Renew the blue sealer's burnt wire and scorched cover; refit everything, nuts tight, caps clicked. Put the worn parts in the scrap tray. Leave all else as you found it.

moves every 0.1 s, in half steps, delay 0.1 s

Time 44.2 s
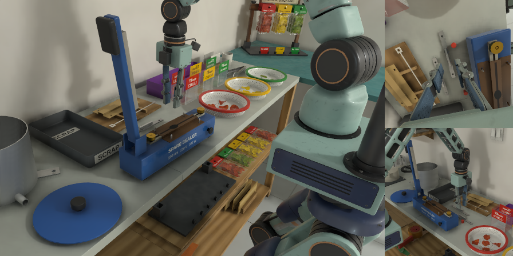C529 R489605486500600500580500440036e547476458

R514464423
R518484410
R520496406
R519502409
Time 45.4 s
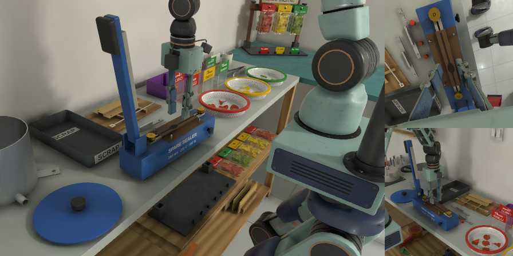C529 R496599452500600500580500440036e554464438

R501532502
R499538503
R500534500
R499522498
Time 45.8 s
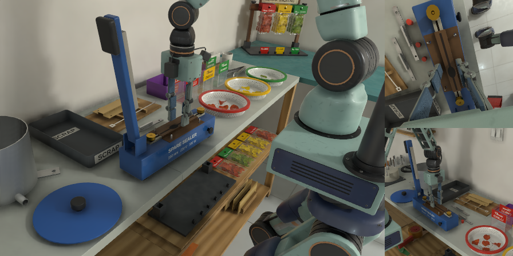C529 R496605453500600500580500440036e551466441

R500510500
hold
hold
R500500500500500500484
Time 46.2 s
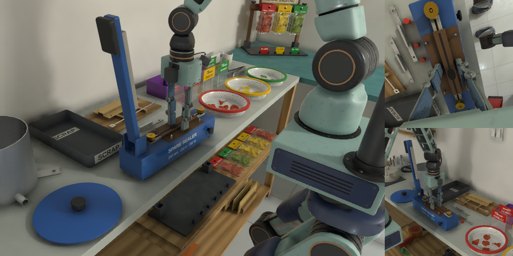C529 R496607453500600500580500440036e549468442

hold
hold
hold
hold
